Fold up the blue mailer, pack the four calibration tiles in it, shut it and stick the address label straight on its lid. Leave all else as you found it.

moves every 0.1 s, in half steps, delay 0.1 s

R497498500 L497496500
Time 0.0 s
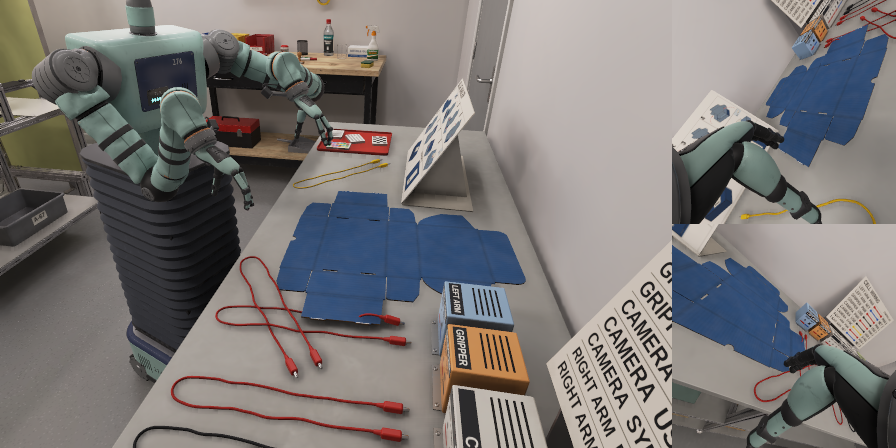C530 R449599451500600500585500448081t513490603i518589604m503590605e393610492 L489592529500600500415500552081t513510603i518411604m503410605e484575609

Re494502488
Re489506473
Re487506469
hold
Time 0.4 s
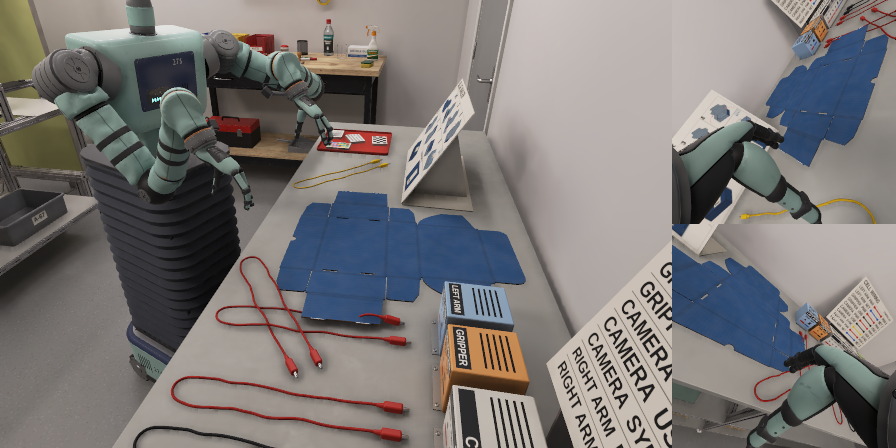C530 R449599451500600500585500448081t513490603i518589604m503590605e392611489 L489592529500600500415500552081t513510603i518411604m503410605e484575609

hold
L497498500
hold
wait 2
B503496504
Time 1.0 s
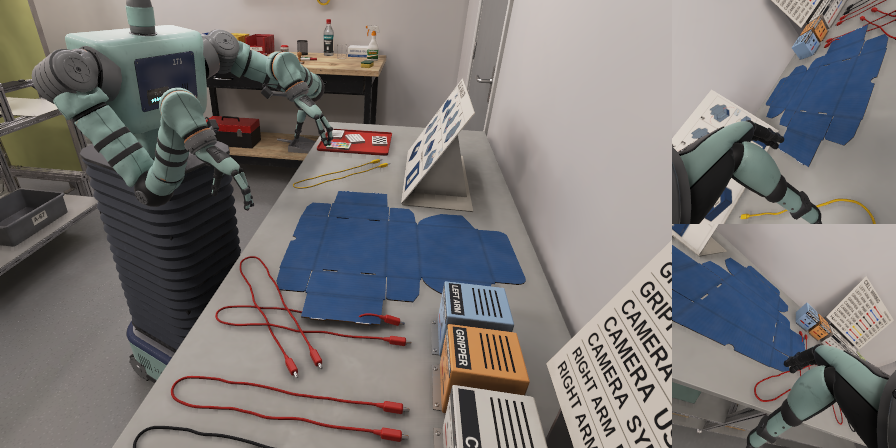C530 R449599451500600500585500448081t513490603i518589604m503590605e391611488 L489592529500600500415500552081t513510603i518411604m503410605e484575609

B507487511
B513477519
B519468527
B524461534
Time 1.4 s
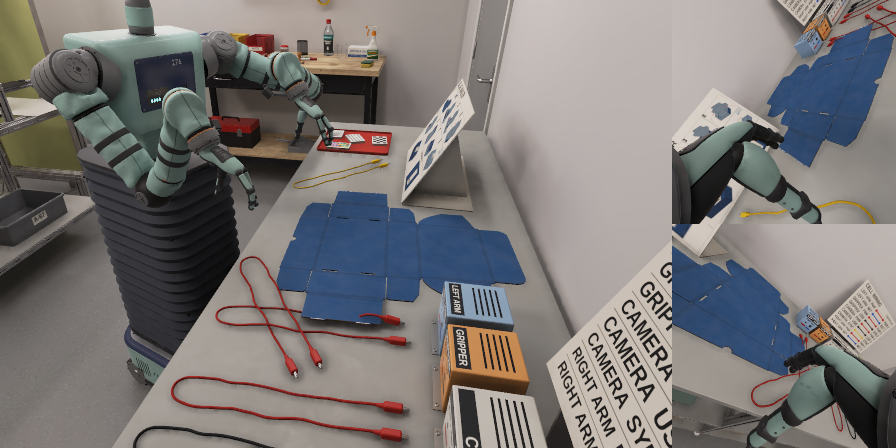C530 R453598448500600500587500451081t513490603i518589604m503590605e393611482 L489592528500600500413500549081t513510603i518411604m503410605e482575606

B527454540
B531449544
B533446547
B534445548
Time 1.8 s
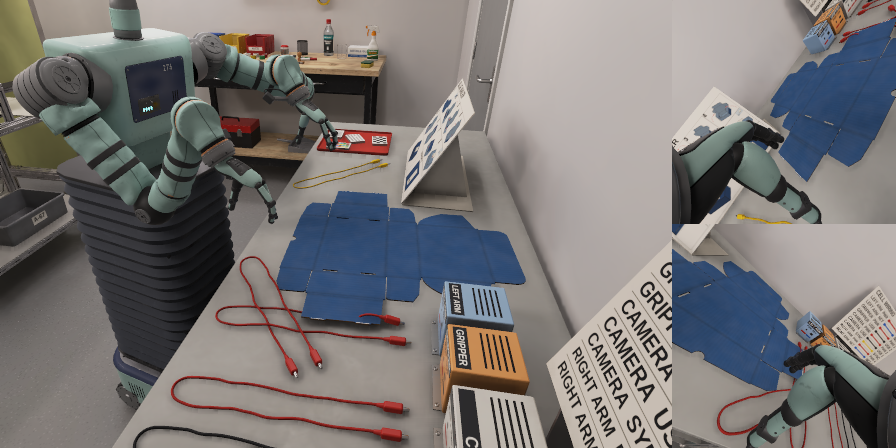C530 R465599434500600500592500461081t513490603i518589604m503590605e402611462 L492592518500600500408500539081t513510603i518411604m503410605e475575596

B534445548
B533447546
B531450543
B527455539
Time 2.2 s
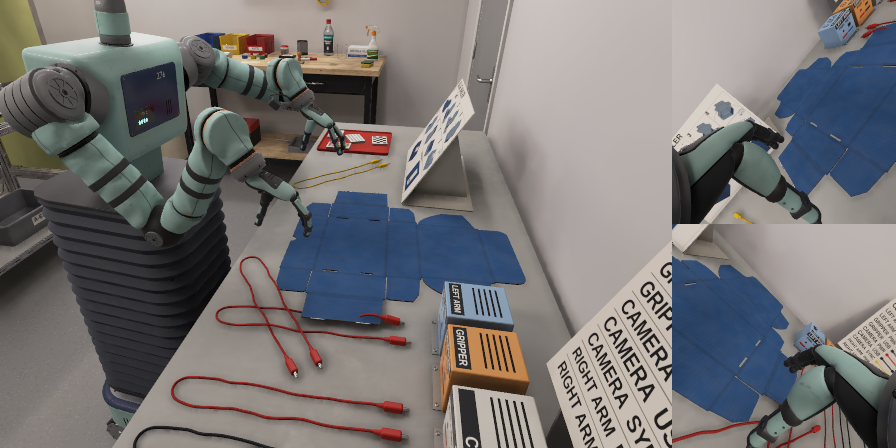C530 R484599419500600500597500477081t513490603i518589604m503590605e419611434 L497592506500600500403500523081t513510603i518411604m503410605e468575579

B522462533
B518470526
B513479518
B506489510
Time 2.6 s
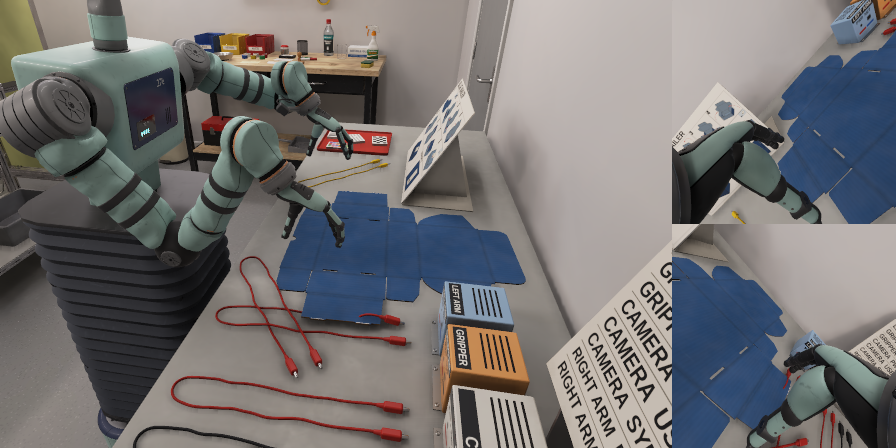C530 R495599412500600500599500485081t513490603i518589604m503590605e427611425 L501592499500600501401500515081t513510603i518411604m503410605e465575573

R498494506
hold
hold
hold
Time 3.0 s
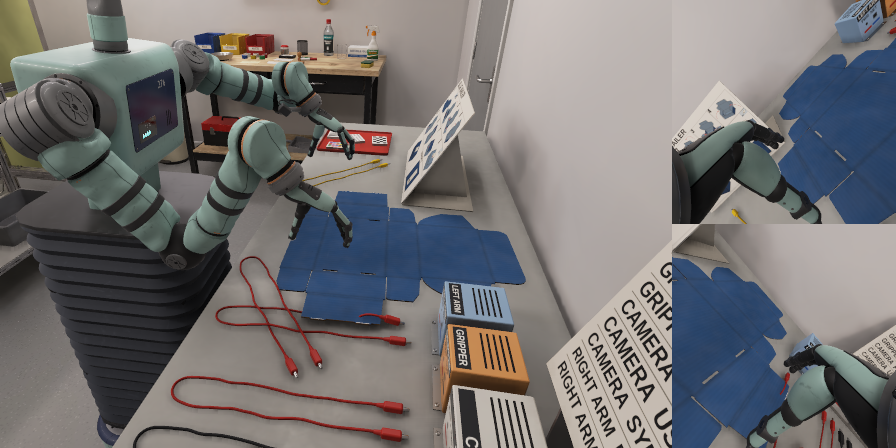C530 R497598412500600500599500487081t513490603i518589604m503590605e430611422 L501592500500600500401500513081t513510603i518411604m503410605e465575571

hold
hold
hold
hold
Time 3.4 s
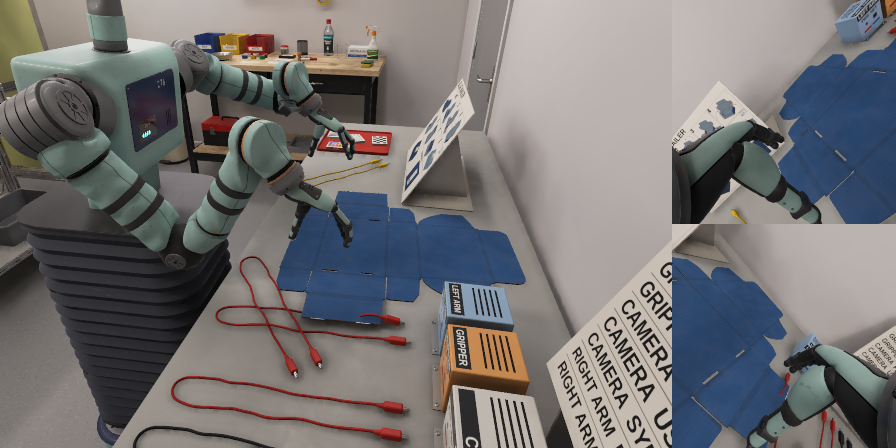C530 R498599412500600500599500487081t513490603i518589604m503590605e430611422 L502592499500600500401500513081t513510603i518411604m503410605e465575571

hold
Li499500500m500506500
Li498500500m500528495
Li496500500m501547477
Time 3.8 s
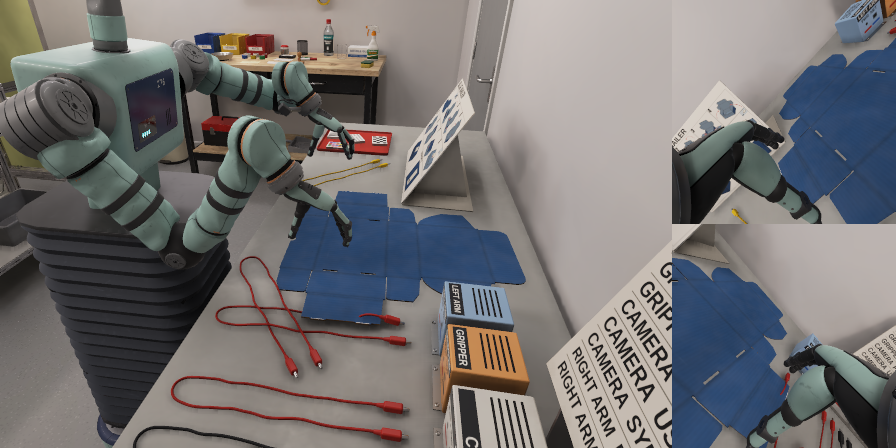C530 R497599412500600500599500487081t513490603i518589604m503590605e430611422 L502592500500600500401500513081t513510603i518411604m503412605e465575571

Li496500500m502543464
Lm503524467
Lm502508481
hold
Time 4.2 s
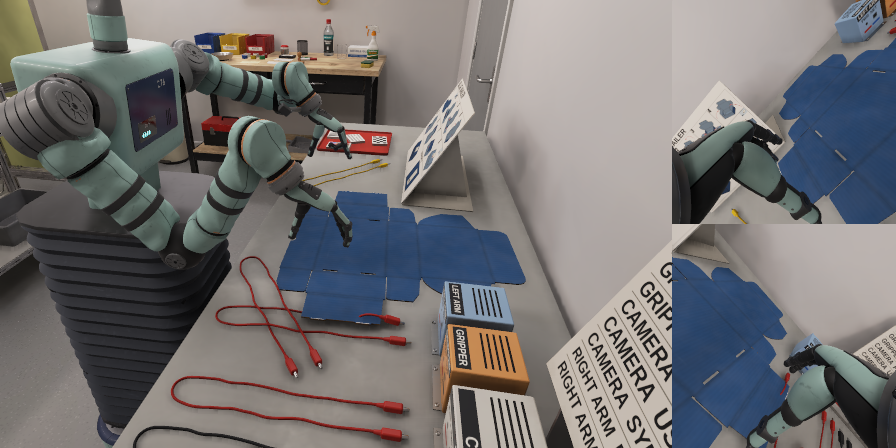C530 R498599412500600500599500487081t513490603i518589604m503590605e430611422 L502592499500600500401500513061t513510603i513412604m505462573e465575571

Lm500501495
hold
Ri499500500m500494500
Ri497500500m500472495
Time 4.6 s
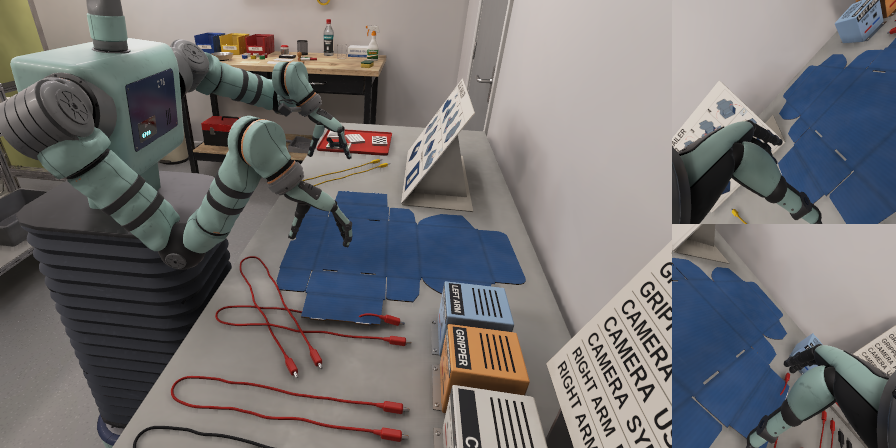C530 R498599412500600500599500487081t513490603i518589604m503590605e430611422 L502592500500600500401500513060t513511603i513412604m505464564e465575571

Ri496500500m501453477
Ri496500500m502457464
Rm503476467
Rm501492481
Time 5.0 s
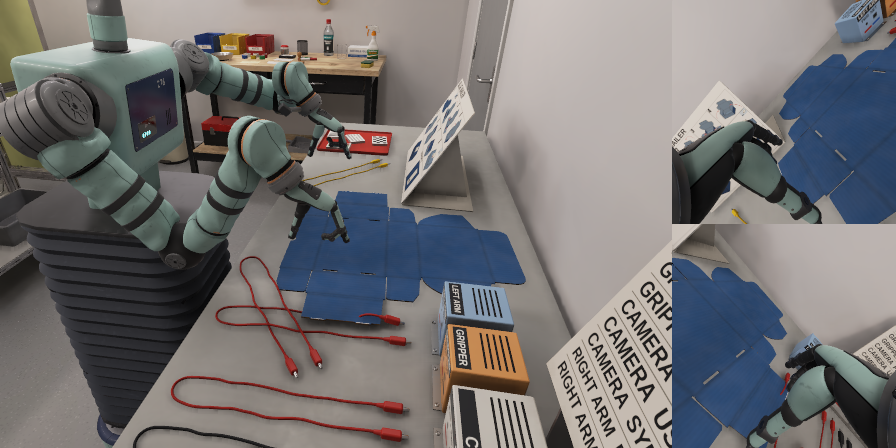C530 R498599412500600500599500487064t513490603i514589604m504544585e430611422 L502592500500600500401500513060t513511603i513412604m505464563e465575571

hold
Rm500499495
R500500497500498500500t500502501i500497501 L500498497500502500500t500498501i500503501
R516512487500492503500t500508501i500492499e507500457 L512506494498514499500t500492501i500508499
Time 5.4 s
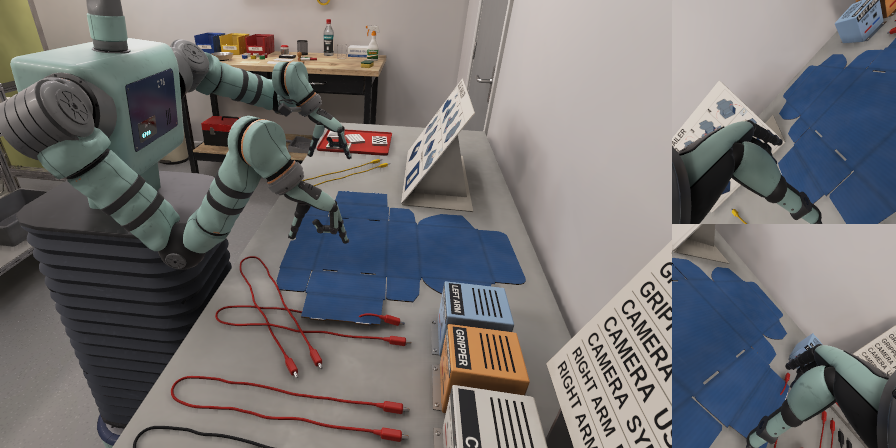C530 R498599412500600500599500487060t513490603i513588604m505536565e430611422 L502592500500600500401500513060t513511603i513412604m505464563e465575571

R536528475499484507500t500510498i500488493e512498409 L530514491497528495500t500490498i500512493
R558546460500474513500t500512494i500488489e517482364 L553526486493544492500t500488494i500512489
R573562448500468516500i500490488e522464361 L569534481492558491500i500510488
R577574446502470517500i500492492e525458402 L575538481490564487500i500508492
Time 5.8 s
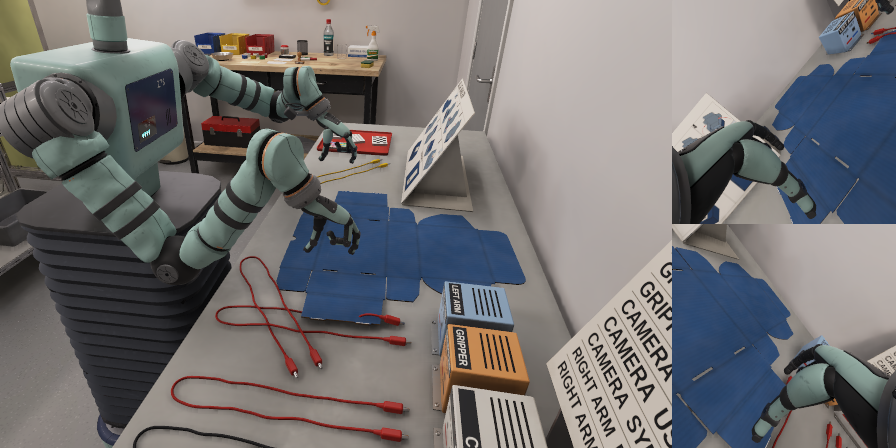C530 R505605407494600499600506499043t512499602i513574599m505536563e432609405 L508596498502600497406502533043t512501602i513426599m505464563e461582570

R572576455501474511500t497498492i500497496e529462449 L575538483490564487500t497502492i500503496
R554564471502484504500i500498499 L575538486490564487500i500503499
R533546485t499499488i500499500 L574536485487562487500t499501488
R513524493t499502493 L564532485487562487500t499498493
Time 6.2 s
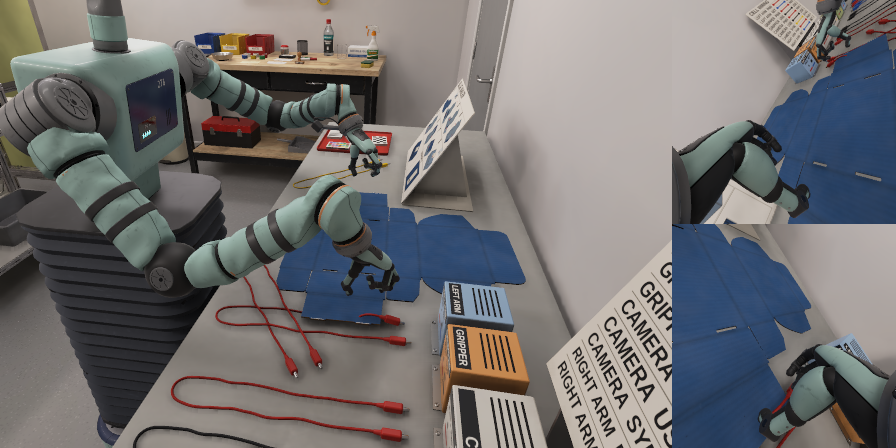C530 R520621398483599497597517517032t514507599i513567591m505536563e438601391 L526605493505599489432512573032t514493599i513433591m505464563e460587566

Rt499503495 L556534488490560487500t499497495
R497498500500500497500t500503497 L560548486492540491500t500496497
Rt500504499 L563564486497520495500t500496499
Ri501495499m500500499 L547560489i500504499m500500499
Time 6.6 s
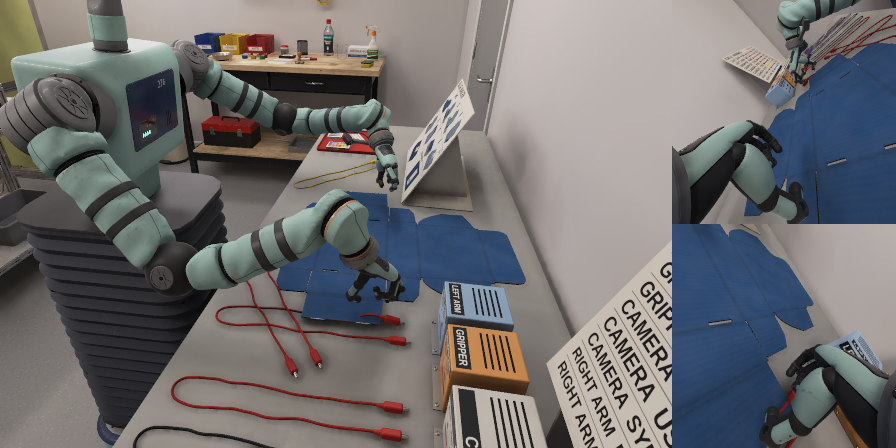C530 R522625397485599497597516517029t513510591i513566591m505536563e438601391 L540615490506598479468522592028t513490591i513435591m505464563e467586553

Rt500501500i500499500 L528544494t500499500i500499500
Rt500501499i500501500 L513522497500500497500t500499500i500499500
Rt500501500 L501506498
Rt500501500
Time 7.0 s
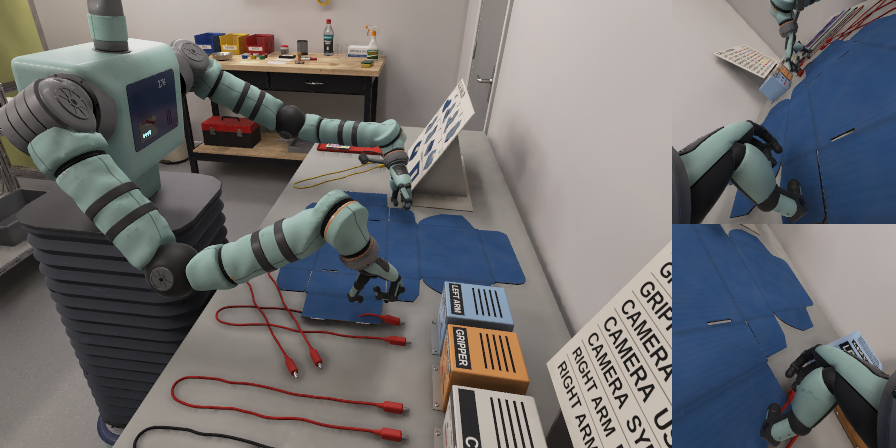C530 R522625397485599497597515517025t513512591i513564591m505536562e438601391 L548625488506597478472523593025t513487591i513435591m505464562e472584543

hold
hold
hold
hold
R497494500 L496494502
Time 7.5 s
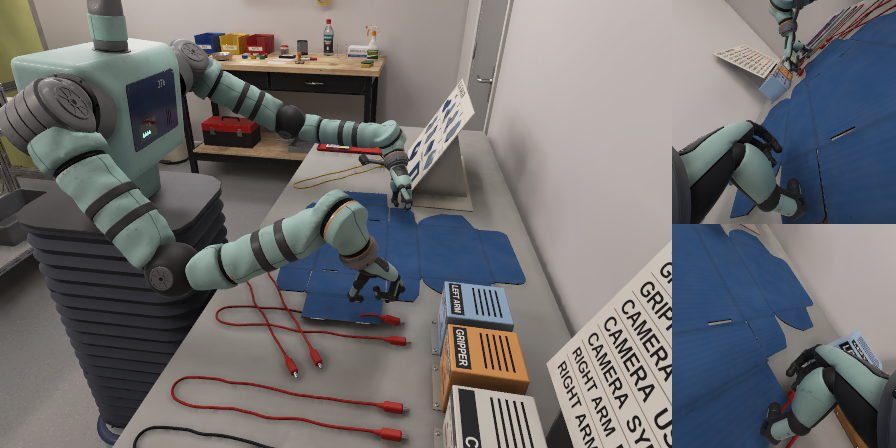C530 R522625397485599497597515517025t513514591i513566591m505536562e438601391 L548626488506597478472523593025t513487591i513435591m505464562e471584542

R496492502 L494492501
hold
hold
R503508503 L502506504
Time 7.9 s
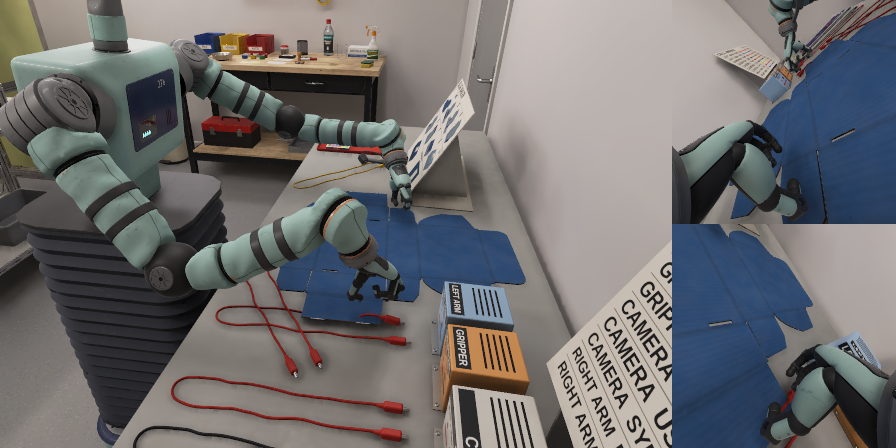C530 R522624397485599497597515517025t513514591i513566591m505536562e438601391 L547625488506597478472523593025t513487591i513435591m505464562e471585543

R506520505 L505514507
R503520503 L502514504
R498514496 L499510502
R496506489
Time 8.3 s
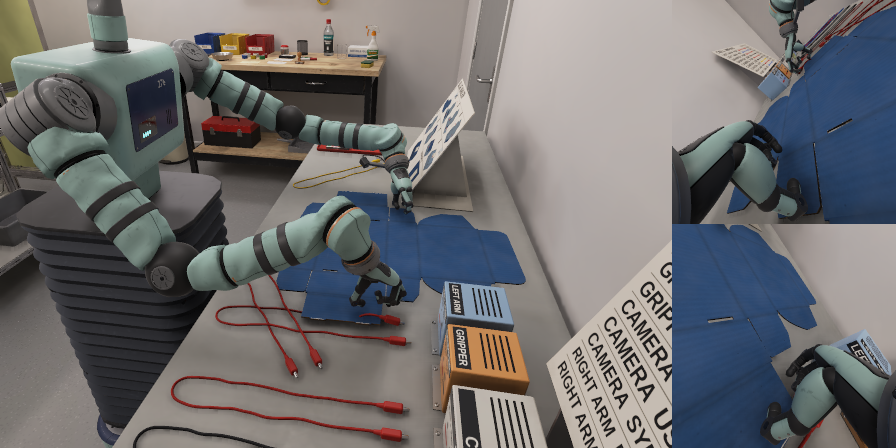C530 R523628398485599497597516517025t513513591i513566591m505536562e438602391 L548628489506597478472523593025t513487591i513435591m505464562e472584541

R496500486
R495496483
R495496481
R495498481
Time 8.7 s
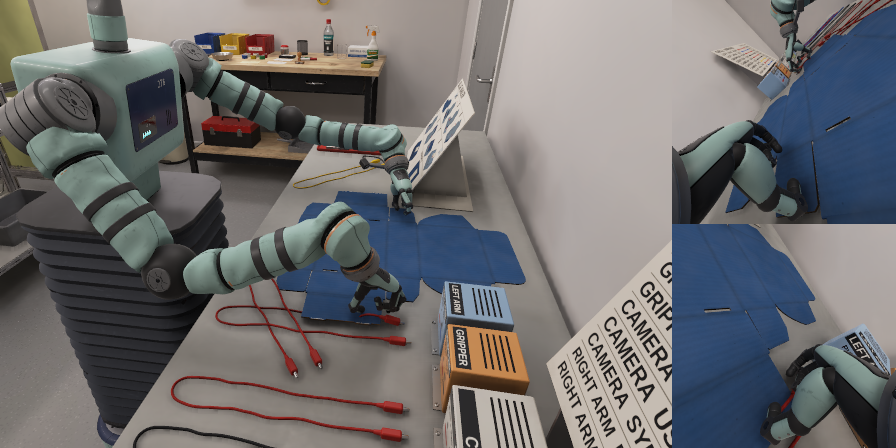C530 R523629394485599497597515517025t513513591i513566591m505536562e437602390 L548629489506597478472523593025t513487591i513435591m505464562e472584541

R495498481
R495498481
R495498483
R496496489
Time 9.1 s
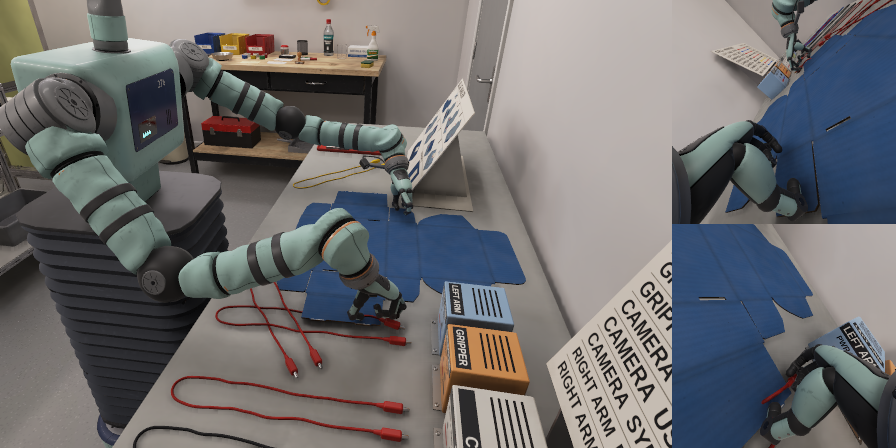C530 R522629390485599497597515517025t513513591i513566591m505536562e436601388 L548629489506597478472523593025t513487591i513435591m505464562e472584541

R496496492
hold
hold
hold
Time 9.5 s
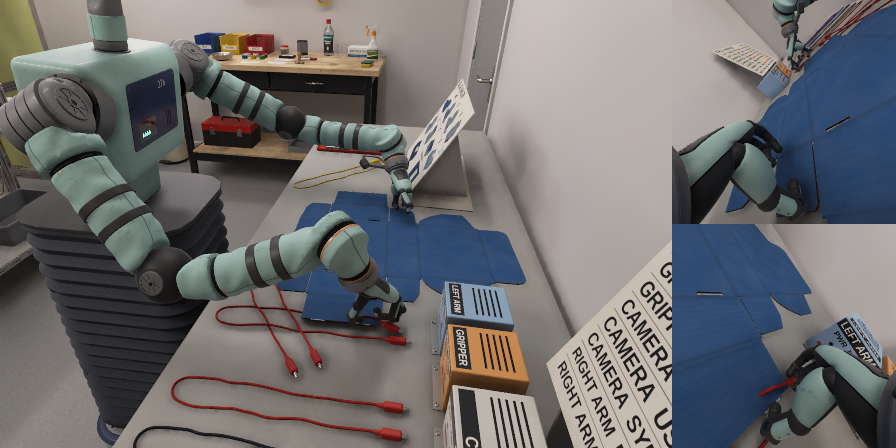C530 R522629388485599497597515517025t513513591i513566591m505536562e436601387 L548629489506597478472523593025t513487591i513435591m505464562e472584541

R502492510501500496500 L498502496501498498500
R505488519502498491500 L501506493
R503492531 L499504494
R504498537500500497500
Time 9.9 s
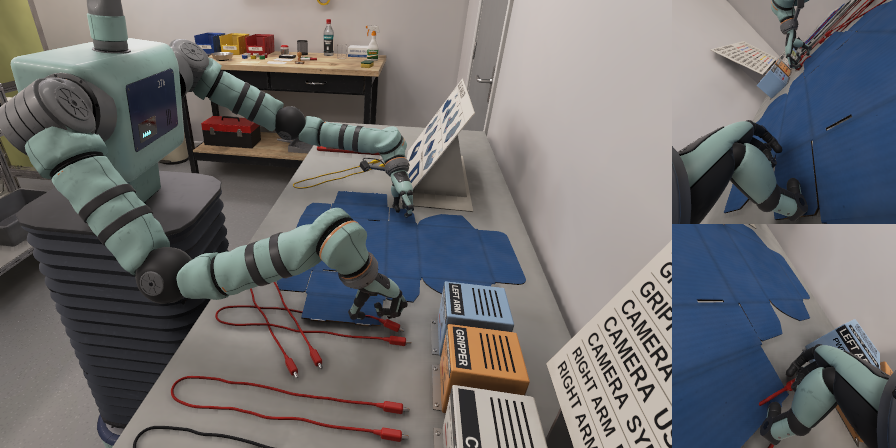C530 R523628391488599498598512518025t513513591i513566591m505536562e435602387 L549630488507597479471522593025t513487591i513435591m505464562e472584540

R503504528 L497500500
R500508513 Lt501500500
R497508503
R498504499
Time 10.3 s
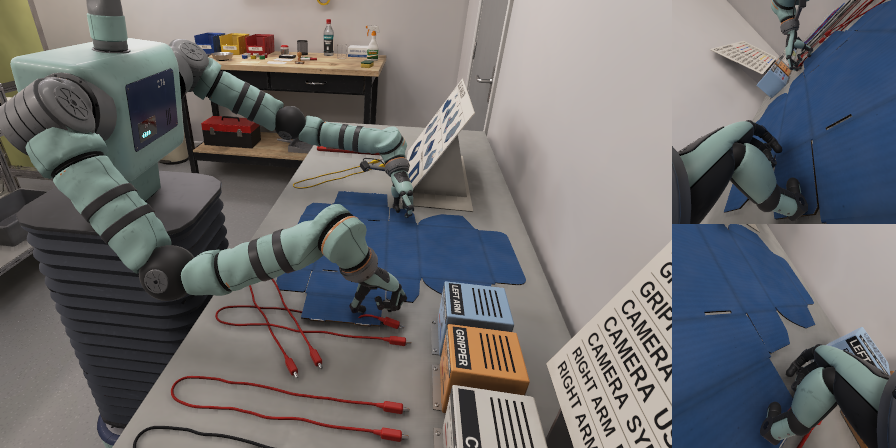C530 R524630396489599498598511518025t513513591i513566591m505536562e436603390 L549630488507597479471522593025t513486590i513435591m505464562e472584539

R498500499
hold
hold
R497496495
R493496489 L496502502
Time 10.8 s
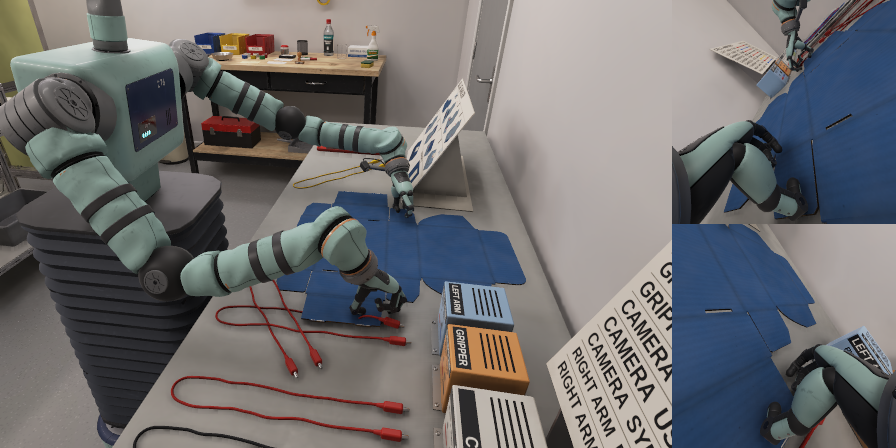C530 R524631396489599498598511518025t513514591i513566591m505536562e435603390 L549630488507597479471522593025t513486590i513435591m505464562e472584539

R494496485 Lt500501500
R495498481 Lt500501501
R496498479
R496498479 L497500500t501503501
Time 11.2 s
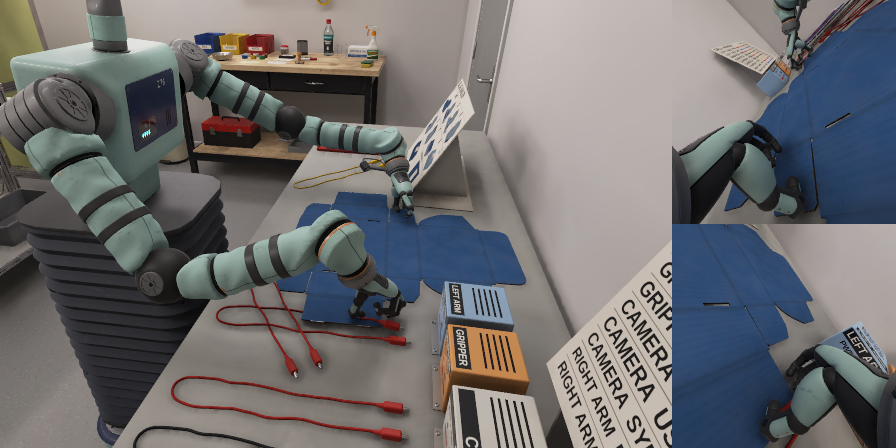C530 R523630392489599498598511518024t515515591i513566591m505536562e435603388 L549630488507597479471522593023t514485590i513435591m505464562e472584539

R495498481t497498500 Lt500504501
R495498481t497497500
R495498483t496497500 Lt499504501
R496500489t496497500
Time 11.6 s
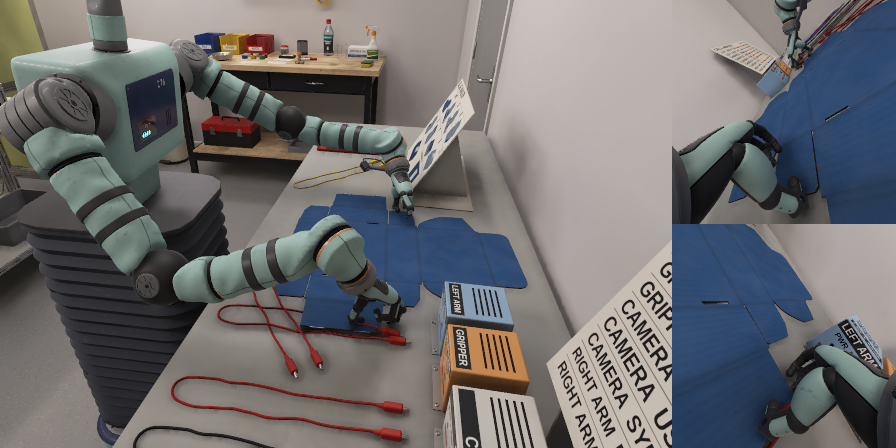C530 R522631389489599498598511518024t516515590i513566591m505536562e434602386 L549630488507597479471522593024t514485591i513435591m505464562e472584539

Rt496497500 L496502502t498504500
R498498496t496497500 Lt498504500
hold
Rt496497500 Lt499504500
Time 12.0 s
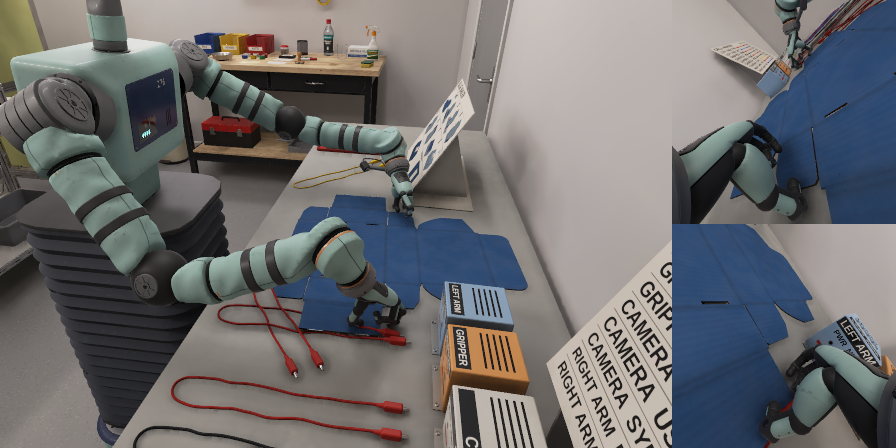C530 R522631388489599498598511518025t514514590i513566591m505536562e434602386 L549630488507597479471522593025t513486590i513435591m505464562e472584539

Rt497497500
R497496500 L496500502t500504500
R499488504 L496492502
R501480511501496498500t499498499 L495486503500502500500t502503500
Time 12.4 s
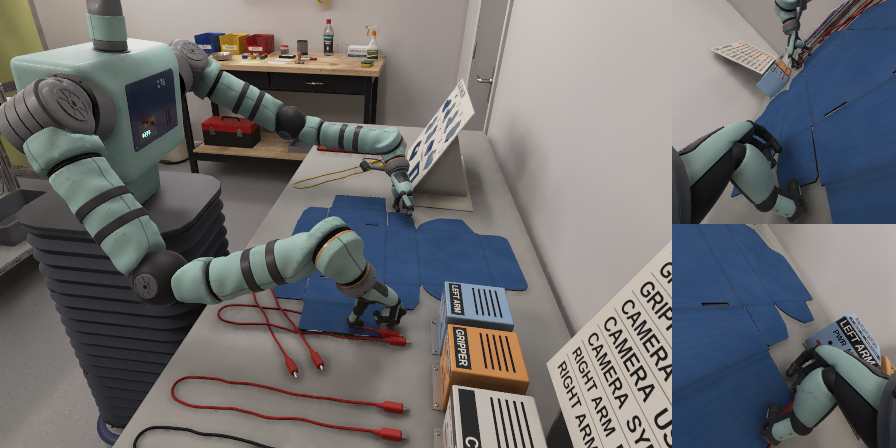C530 R522630388489599498598511518026t513512591i513566591m505536562e434602386 L549630488507598479471522593026t513488591i513435591m505464562e472584539

R508480522506476492500 L483486512499510502500t501500500
R516486531511456486500t502502500 L471492523499516502500t500497500
R519490533513446484500 L478494518498512499500
R521492535514444483500
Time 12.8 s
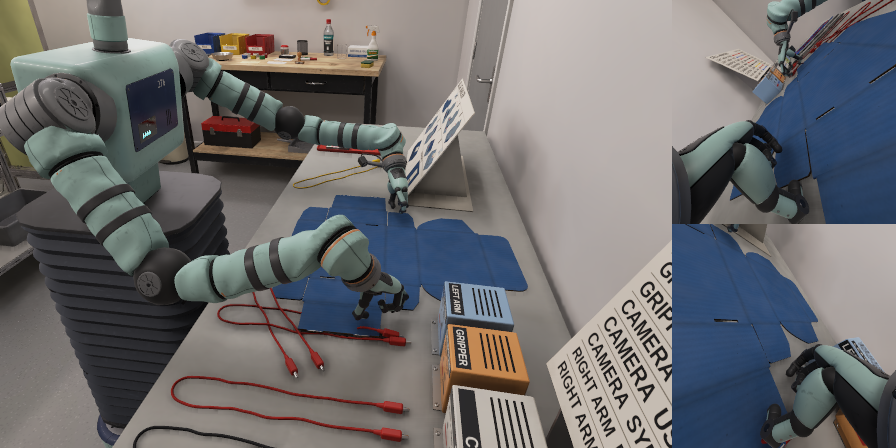C530 R525628393496600501592503540026t513512590i513566591m505536562e436601386 L545628491505597478478522595027t513488591i513435591m505464562e471585543

R522494533515444481500t500501500
R523494532515444481500
R522492530512444482500
R517494529511448483500
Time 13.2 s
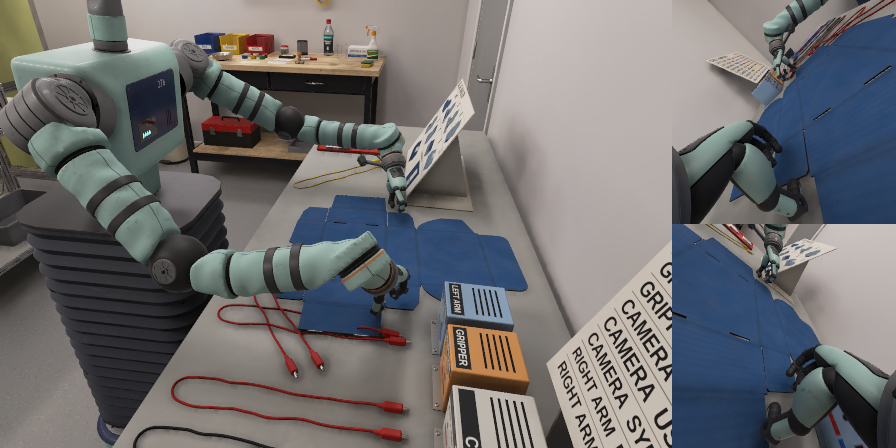C530 R531627400506599512566487574025t513513590i513566591m505536562e442595387 L545628491505597478479523595025t513487591i513435591m505464562e471585543

R512502523510462488500
R507508516506478492500 L496498502
R502512507 L496506499
R497514500 L496512499
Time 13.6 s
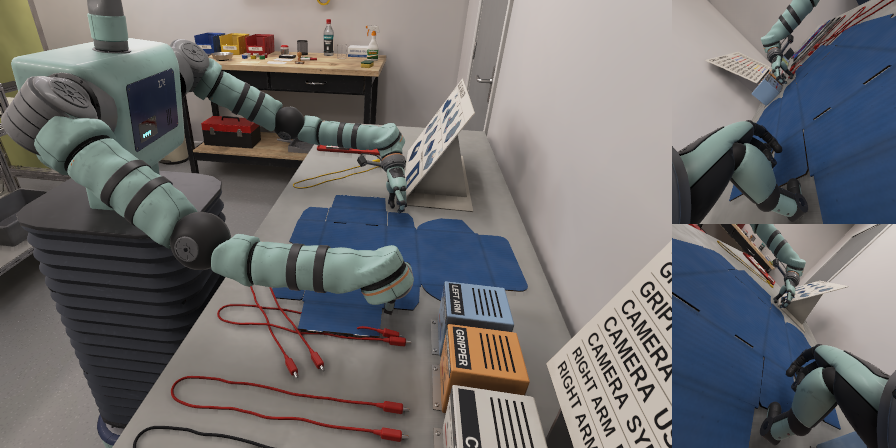C530 R534629405510597521545477587025t513513590i513566591m505536562e451587390 L545629491505597478479523595025t513487591i513435591m505464562e471585543

R496510499 L497510500
R496504502 L497504500
hold
hold
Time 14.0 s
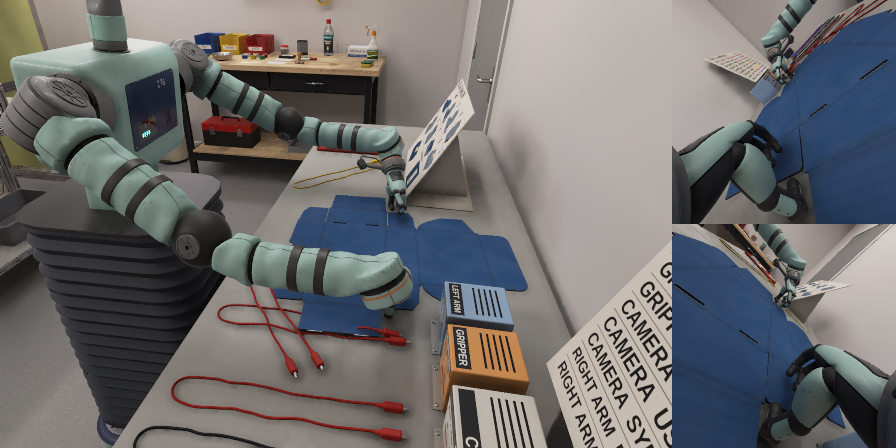C530 R534631405510597520545477586025t513513590i513566591m505536562e452586390 L545631491505597478479523595025t513487590i513435591m505464562e471586542

Lt501500500
hold
L497500497
R489498504 L489500491
R484498507 L481498485499502502500
R484498513 L484498495
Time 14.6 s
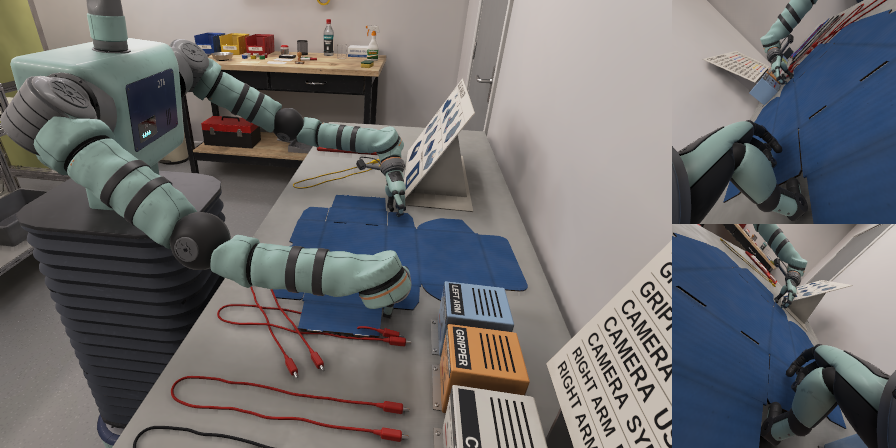C530 R533631405510597520545478587025t513513590i513566591m505536562e451587390 L544631490505597478479522595024t513486590i513435591m505464562e470586542

R486498517t501499501 L491498508
R488498524500502500500 L493498518
R490498528t503500500 L494498523500502500500
R489498530t503501500 L493498525
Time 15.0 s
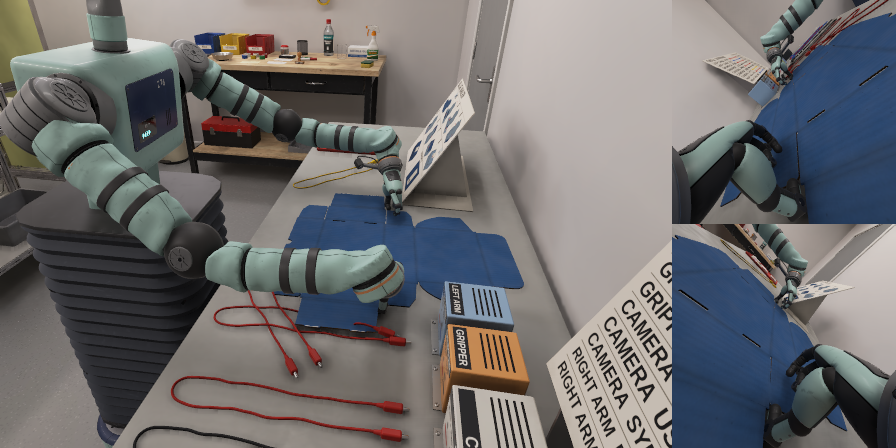C530 R531631409510598520545478586026t512512591i513566591m505536562e447592391 L543631492504597478480522595025t513487590i513435591m505464562e469587545

R490498528 L494498523
R490498525503502500500 L495498519
R492498519 L496498515500502500500
R496500512500502500500t502502499e500506513 L498498509
